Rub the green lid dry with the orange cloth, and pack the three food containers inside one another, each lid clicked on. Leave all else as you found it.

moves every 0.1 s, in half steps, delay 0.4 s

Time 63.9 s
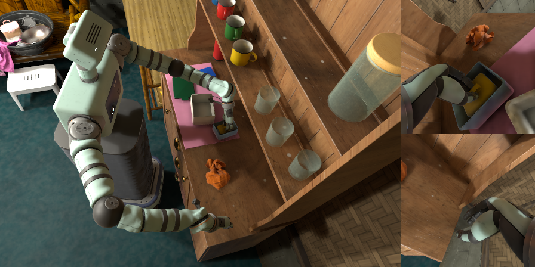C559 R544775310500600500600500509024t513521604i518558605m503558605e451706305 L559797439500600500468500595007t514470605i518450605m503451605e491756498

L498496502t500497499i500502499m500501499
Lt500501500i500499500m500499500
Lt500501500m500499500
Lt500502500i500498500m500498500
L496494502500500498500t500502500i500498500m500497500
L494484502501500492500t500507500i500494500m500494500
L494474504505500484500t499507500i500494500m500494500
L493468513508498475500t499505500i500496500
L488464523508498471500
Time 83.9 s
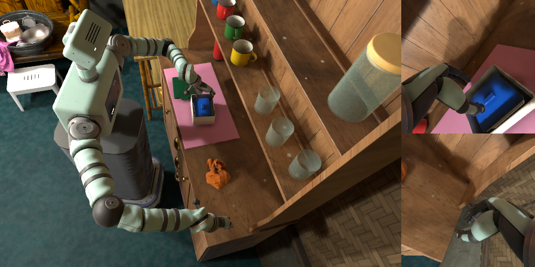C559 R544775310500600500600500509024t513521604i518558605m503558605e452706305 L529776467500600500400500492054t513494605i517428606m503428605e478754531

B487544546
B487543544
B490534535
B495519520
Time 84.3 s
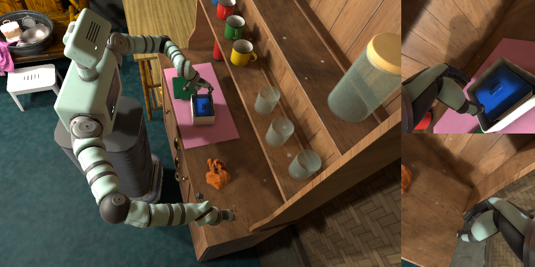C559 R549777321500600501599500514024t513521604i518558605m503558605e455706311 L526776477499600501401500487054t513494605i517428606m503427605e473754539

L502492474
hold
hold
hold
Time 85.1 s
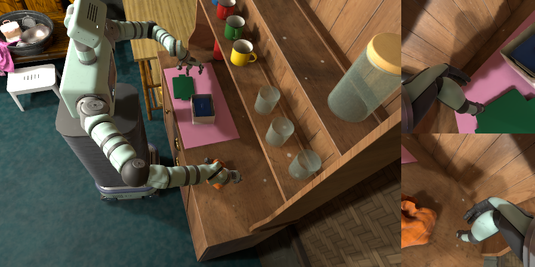C559 R557777356500600501597500526024t513521604i518558605m503558605e467707338 L516776509499600501403500475054t513494605i517428606m503427605e454754565

hold
R498498502t500499500i500501500m500501500 L496498500
R485490535t500493500i500506500m500507500 L482504524498504500500
R470484570496502498500t500488500i500512500m500512500 L465514549496508500500
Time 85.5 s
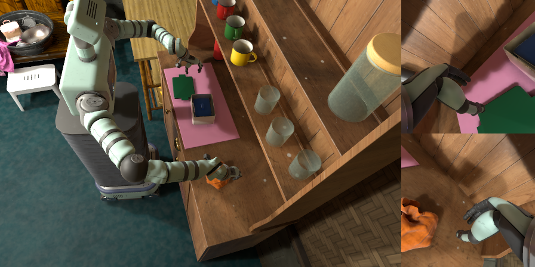C559 R556775359500600499597500526024t513521604i518558605m503558605e466706338 L515776512500600499403500475054t513494605i517428606m503427605e453754566

R460478591t500487500i500513500m500513500 L458532561494508497500
R457478599496502500500 L456548560494508497500
R459482599496504500500 L461560555496508500500
R461484599 L465564549496508500500
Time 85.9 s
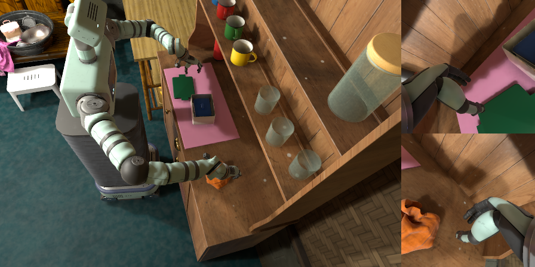C559 R555775363500600499597500525031t513518604i518561605m503561605e466705338 L513777514499600499403499477054t513494605i517428606m503427605e451754567

R461486599498502500500 L470558541498506500500
R459486599496504500500e531484533 L475548534498504500500
R457490599496504500500e538482544 L482532522498504500500
R457494601 L489516513
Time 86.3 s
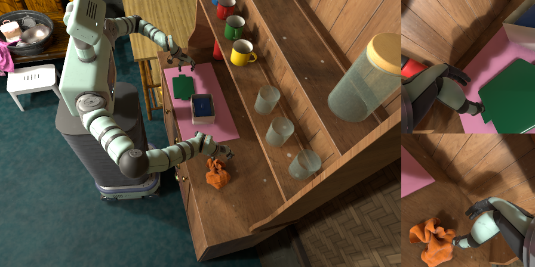C559 R545771387502600496597499523053t513507604i518572605m503572605e468699340 L503791528500600495401500484054t513494605i517428606m503427605e427756578

R459496601498502500500
R459496599496502500500 L498500500
R459498599496502500500
R459498599496504500500
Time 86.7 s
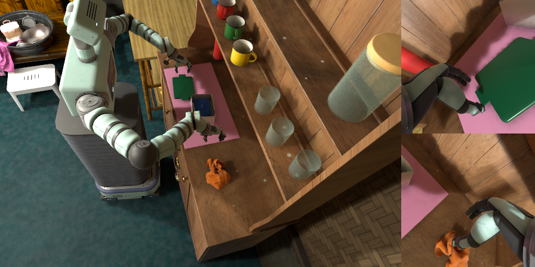C559 R537769406502600493598499521053t513507604i518572605m503572605e473696346 L500798533500600494401500487054t513494605i517428606m503427605e419756580

R457496599
R457496599498502498500e533486599
R459498599496502498500
R459498599496502500500
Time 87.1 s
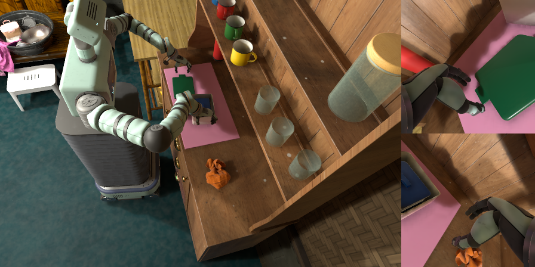C559 R528769431503599489598499519053t513506604i518572605m503572605e486695365 L499799533500600494401499487054t513494605i517428606m503427605e418757580

R459496599498502500500
R457496597498504500500 L498496498
R457498597496504498500
R459502595496502498500
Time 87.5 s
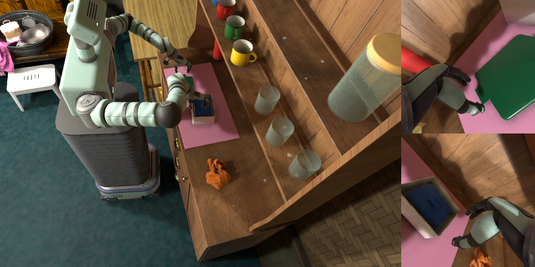C559 R520769451504599487598499518053t513506604i518572605m503572605e491692382 L499799533500600494401499487054t513494605i517428606m503427605e418757580

R462522589496502500500
R467546577496502500500
R477572550498502498500
R488592523498502498500
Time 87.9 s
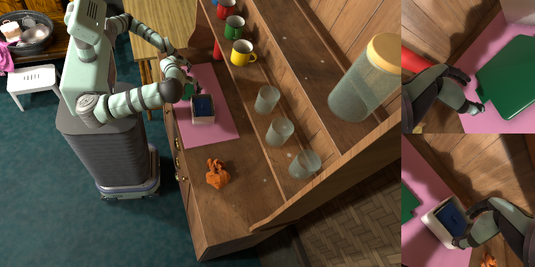C559 R511769473504599483599499515053t513506604i518572605m503572605e491691407 L499799533500600494401499487054t513494605i517428606m503427605e418757581

R495594506498502498500
R498584498498502498500
R498558496
R496530498
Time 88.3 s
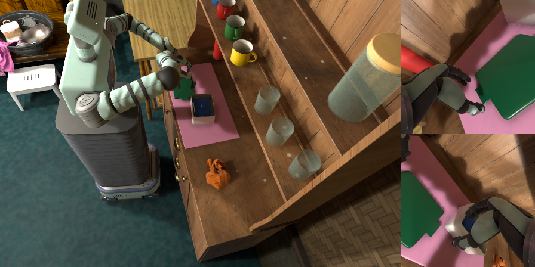C559 R505785488504598479599498513053t513506604i518572605m503572605e487703430 L499799533500600493401499487054t513494605i517428606m503427605e418757580

R496512498
hold
hold
hold
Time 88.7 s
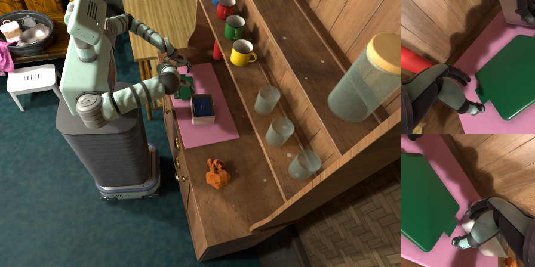C559 R505798488505597478599498512053t513506604i518572605m503572605e487713434 L499799533500600493401499487054t513494605i517428606m503427605e418757580

hold
hold
R498496496 L498496496
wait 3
R498512496 L496512498
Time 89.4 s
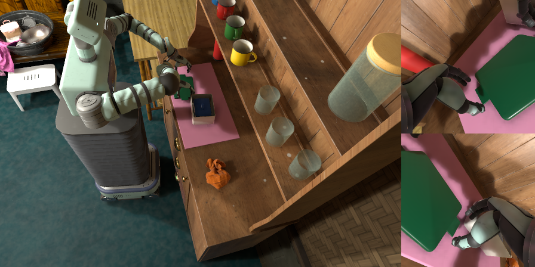C559 R505799488505597478599498512053t513506604i518572605m503572605e487713434 L499799533500600493401499487054t513494605i517428606m503427605e418757580

R498526496 L496526496498500500500
R498522496 L498522496
R498514498500500500500 L498514498
R498510498 L498510498
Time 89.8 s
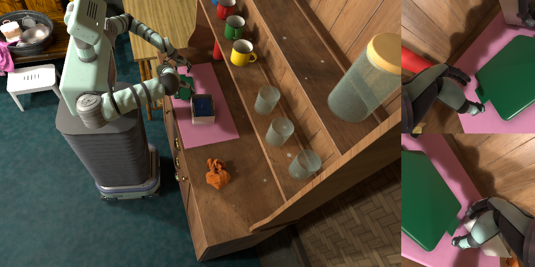C559 R505799488505597478599498512053t513506604i518572605m503572605e487713434 L499799533500600493401499487054t513494605i517428606m503427605e418757580

R498508498 L498506498
L498502498
hold
hold
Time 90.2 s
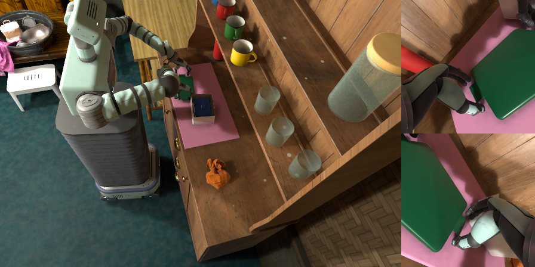C559 R505804488505597478599498512053t513506604i518572605m503572605e487717434 L499804533500600492401499487054t513494605i517428606m503427605e417759579

hold
Rt500507500i500494500m500494500 Lt500494500i500503500m500506500
Rt500512500i500489500m500489500 Lt500489500i500509500m500511500
Rt500513500i500488500m500488500 Lt500488500i500510500m500512500
Rt500502500i500499500m500499500 Lt500491500i500510500m500505500
Rt500505499i500498499m500501499 Lt500502500i500503500m500502500
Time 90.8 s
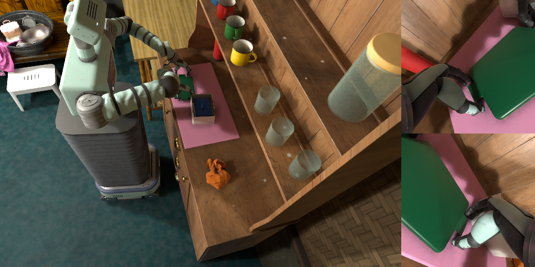C559 R505805488505597478599498512053t513506604i518572605m503572605e487718434 L499805533500600492401499487054t513494605i517428606m503427605e417760579

Rt501506499i500497499m500502500 Lt500497499i500504499
Rm500499500 Lt500493499i500505499m501502499
Ri500495500m500498500 Li500504499
Lt500494499m500502499
